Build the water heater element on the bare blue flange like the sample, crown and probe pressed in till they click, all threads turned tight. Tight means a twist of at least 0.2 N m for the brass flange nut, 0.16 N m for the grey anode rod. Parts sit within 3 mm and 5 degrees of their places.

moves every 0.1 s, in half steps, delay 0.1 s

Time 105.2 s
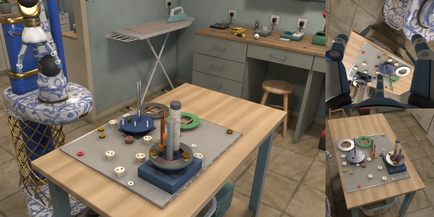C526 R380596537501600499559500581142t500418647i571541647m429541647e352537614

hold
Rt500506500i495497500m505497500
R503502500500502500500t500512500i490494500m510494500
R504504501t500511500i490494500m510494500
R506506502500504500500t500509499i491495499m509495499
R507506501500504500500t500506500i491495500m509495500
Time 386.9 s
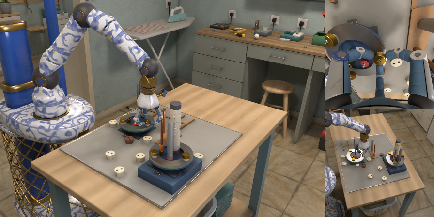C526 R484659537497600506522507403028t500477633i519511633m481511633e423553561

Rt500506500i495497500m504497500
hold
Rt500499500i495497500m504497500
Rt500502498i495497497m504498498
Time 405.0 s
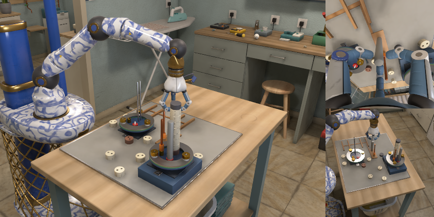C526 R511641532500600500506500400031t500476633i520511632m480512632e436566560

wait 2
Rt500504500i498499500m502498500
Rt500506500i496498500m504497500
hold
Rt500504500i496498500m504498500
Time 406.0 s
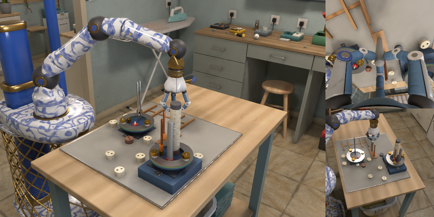C526 R511641532500600500506500400019t500482633i515509632m485509633e436566560

Rt500510493m513492490
Rt500510494i488493491m514491490
Rt500511493i487492490m514491489
Rt500510494i488492491
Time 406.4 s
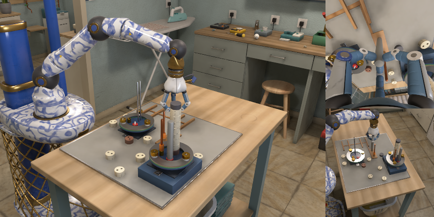C526 R511641532500600500506500400016t500484631i513507630m486508631e436566560

Ri488493491m513492490
R500496500t500509494i489493492m512492491
R500476500
R496454499500496500500i490494492
R475450502500478500500i490494493
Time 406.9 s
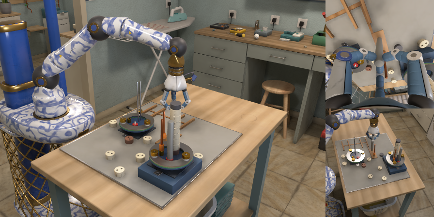C526 R511636532500600500507500400016t500484631i513507630m486508631e435565560

R454454505500458500500
R433458508500442500500t500511493i488492491m514491489
R418460510502432501500t500512492i486491489m516490487
R410466513502426501500t500513491i485491488m516489486
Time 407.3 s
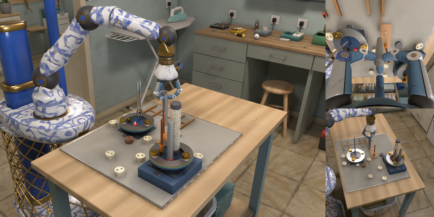C526 R498627533501600500546499411015t500484631i513507630m486508631e421552561

R409474515500424503500t500512491
R409490520500424503500i486491489m516489487
R415504523502428501500
R428510520502440501500
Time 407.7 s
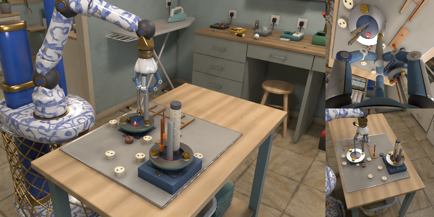C526 R479624537501600500586499450015t500484631i513508630m486508631e402542562

R447510516500456503500
R474506509500476503500
R492502504
hold
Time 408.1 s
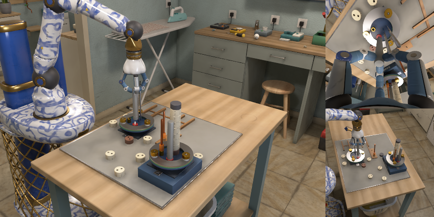C526 R471626540501600500595499469015t500484631i513507630m486508631e396540563

hold
R498502499
R497506497500500503500
R497508497
R500506500
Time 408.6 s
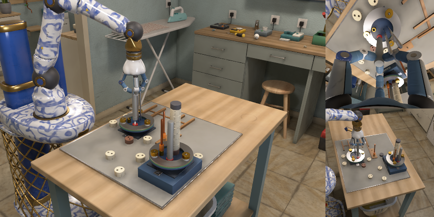C526 R471627539499600500595501469015t500484631i513507630m486508631e397540563

R500504500
hold
hold
hold
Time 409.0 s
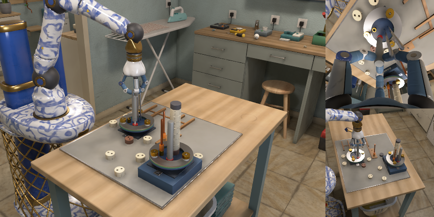C526 R471628539499600500595501469015t500484631i513507630m486508631e397540562

R499500502
R499502502
R499504502
R500504500t500512492i487491490m515489487
R500506500
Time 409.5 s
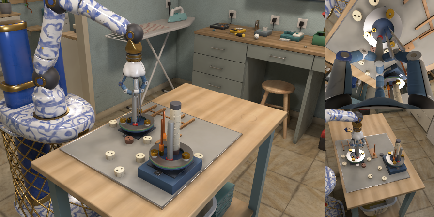C526 R471629540499600500595501469015t500484631i513507630m486508631e397540563

R500506500
hold
R500500500
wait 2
R500506500
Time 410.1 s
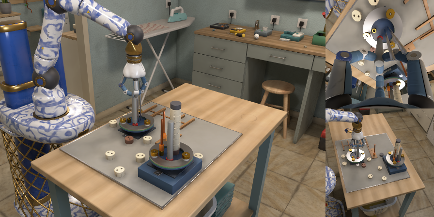C526 R471630540499600500595501469015t500484631i513507630m486508631e398540562

R500512500500506500500t500511492i488491491
R500508500500536500500
R500502500498566499500
R500502500498580499500
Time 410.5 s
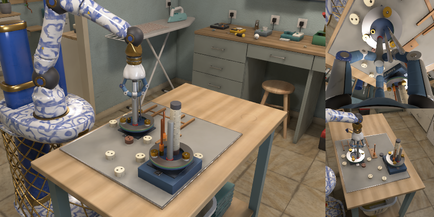C526 R471631540500600500588500452015t500483631i513507630m486508631e398540562

R499502502500584500500
R499502502500584500500t500513491i487491490m515488486
R500500503498578499500
R500500503498548499500
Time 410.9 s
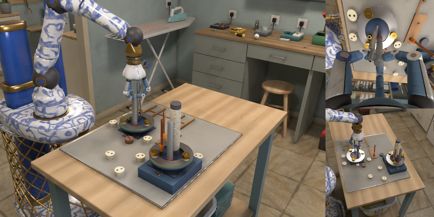C526 R471631539500600500537500407015t500483631i513507630m486508631e398540564

R500500503500516500500
hold
R500500503500500500500
Rt500510494i490492493m512491490
Rt500503498i496497498m504497497
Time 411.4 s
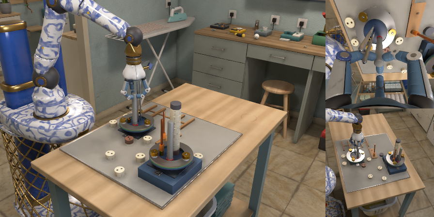C526 R471631539500600500530500405015t500483631i513507630m486508631e398540564

R500500503500496500500t500499500i501500500m499500500
R499500502500474500500t500498500i501501500
R497500500500452500500t500498500i502501500m499501500
R497500500500444500500t500497500i502501500m498501500
R497498500500448500500t500496500i504501500m497502500
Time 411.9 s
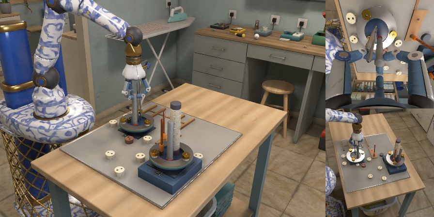C526 R471631540501600500547500412019t500481631i514509631m484509631e398540563

R498498499500466500500m497502500
hold
Ri502501500
Rt500499501i502502501m499501501
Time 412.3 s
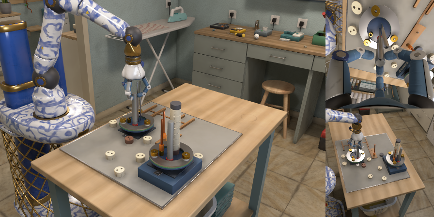C526 R470631539501600500568500427027t500478631i518510631m481511632e397540563

R497500500
R488500498
R480500493502500501500
R482498477i501500501m499500500
R491500464
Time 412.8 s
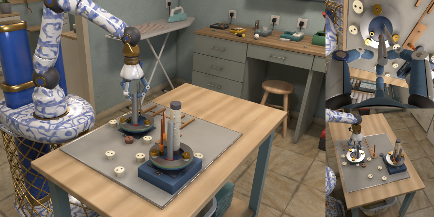C526 R468631538500600500568500427032t500477632i523513633m480512632e395540563

R507502467i495498499
R524500484i495498498
R529500512i498500499
R524500531
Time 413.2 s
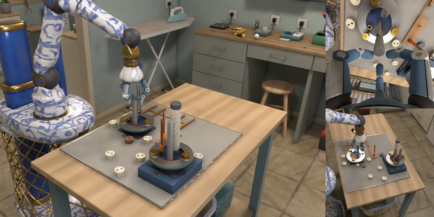C526 R471631533500600501568501427030t500477632i520511633m480512632e400541561

R509498542i501500500
R501500545
R480502517499502502500
R468498488
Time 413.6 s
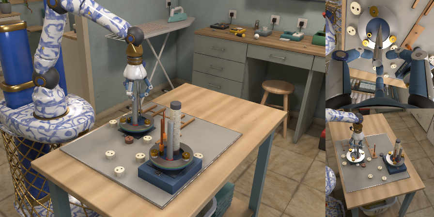C526 R471631541500600500568500427031t500476633i520512632m480512632e397540563

R478498471
R492500459
R508502465i494500498
R523500483i494499498e527508502
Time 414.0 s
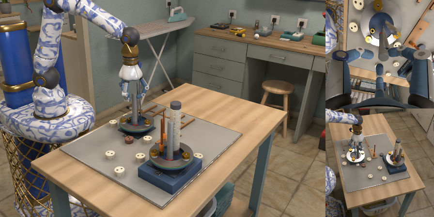C526 R468631534499600500568501426032t500477632i523512633m480512632e397540562

R528500510i498500500
R524500531
R510498540
R503500547
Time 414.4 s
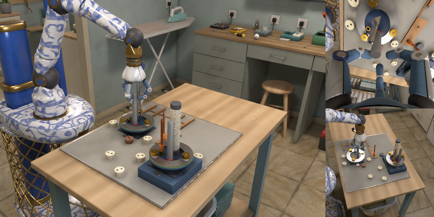C526 R471631536499600500568501426032t500474633i520512633m480512632e400541563

R482502519
R468498488
R476498469
R491500461i499499499
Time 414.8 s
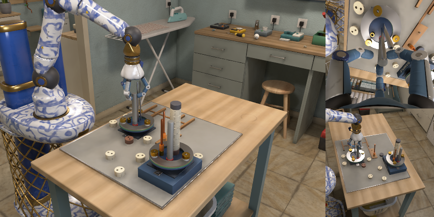C526 R468631539500600500568500426033t500477633i524513634m480512632e396540563

R507502464i495499498
R523500483i495498498
R529500512i499499499
R524500531i500499500
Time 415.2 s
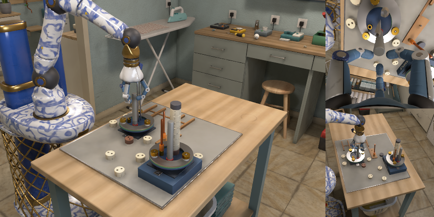C526 R470631533499600500568501426031t500477632i520512632m480512632e399541562

R509498542i501500500
R501500545
R481502516
R468498488
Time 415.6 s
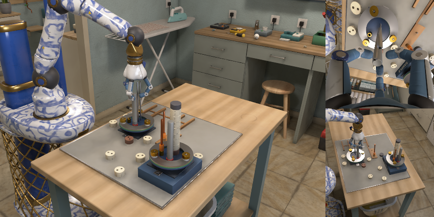C526 R471631540499600500568500427031t500476633i520511632m480512632e399540564

R478498471
R491500461i498500500
R507502464i494500499
R523500483i494498498
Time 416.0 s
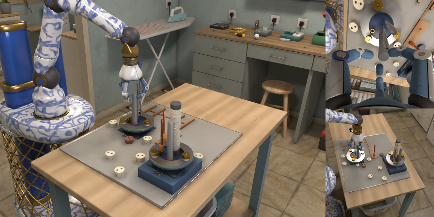C526 R467631534499600500568501426032t500477632i523513633m479512632e398540562

R531500510i498499499
R524500531
R509500542i501500500
R501500545
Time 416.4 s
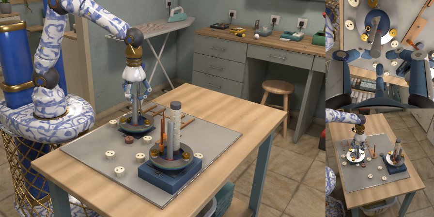C526 R471631536499600500568501426032t500475633i519512632m479512632e400541563

R481500516
R468498488
R478500471
R491500461
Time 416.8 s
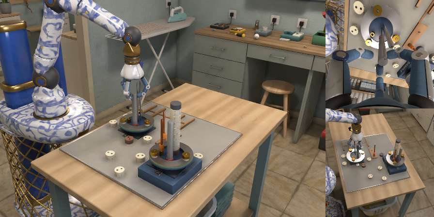C526 R468631539500600500568500427033t500477632i524512633m480512632e396540563

R507500464i494499499
R523500483i494498499
R531500510i498499500
R524500531
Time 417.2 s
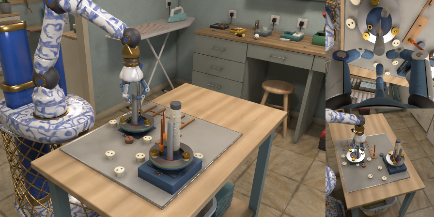C526 R469631533499600500568501426031t500477632i520512633m480512632e399541562

R508500541i501500500
R501500545
R482500519
R468498488
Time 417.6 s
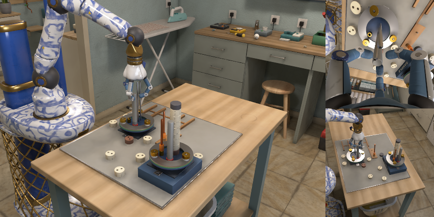C526 R471631540499600500568500427031t500476633i520511633m480512632e399540564

R476500469
R492500459
R507502464i494500498
R523500483i494499498
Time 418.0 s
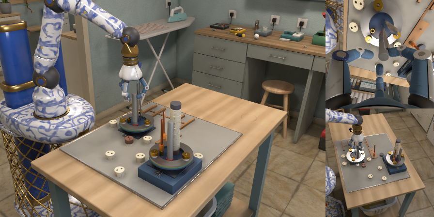C526 R467631535500600500568500426034t500477632i525513634m480512632e396540563

R531500510i498500499
R522500529
R506498534
R499500536
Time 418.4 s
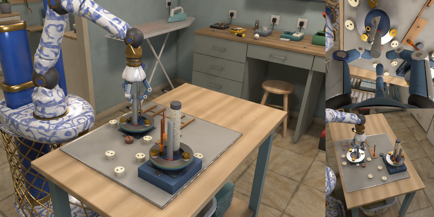C526 R471631535499600500568501427032t500475633i520512632m480512632e399541563

R493502518
Ri501500501
hold
hold
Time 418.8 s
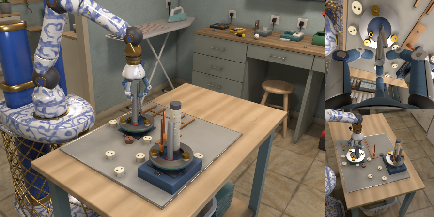C526 R470631539500600500568500426031t500477632i520512632m480512632e398540563

R488500498
R478502495
R483500477
R493500462500498500500i498499499
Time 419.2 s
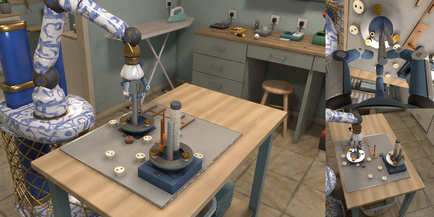C526 R468631539500600500568500426032t500477632i522513633m480512632e396540563

R507500467i495498498
R524500484i496498498
R531500510i499499499
R524500531
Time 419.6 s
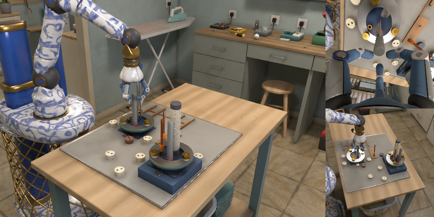C526 R471631533499600500568501427030t500477632i520512632m480512632e400541562

R509498542
R501500548
R483502520
R468498488i500501501
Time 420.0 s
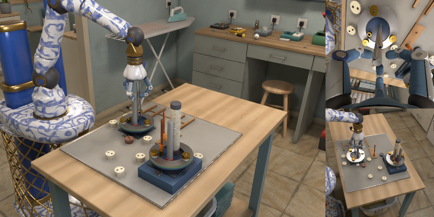C526 R472631540500600500569500427031t500476633i520511632m480512632e399540563

R476498469
R492500459i499500500
R508502465i495499498
R523500483i495498498
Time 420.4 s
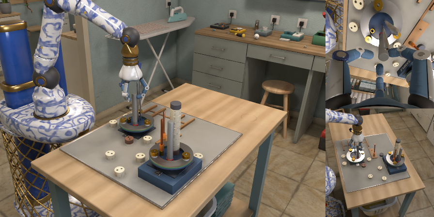C526 R468631534500600500568500427032t500477632i522513633m479512632e398540562

R529500512i498499499
R524500531
R509500542i501500500
R503500547
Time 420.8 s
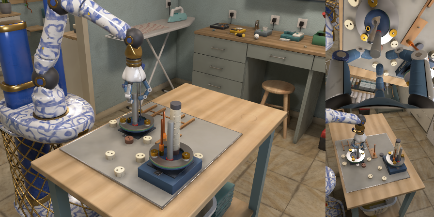C526 R471631535499600500568501427032t500475633i520511632m479512632e400541563

R483502520
R468498488
R476498469
R492500459
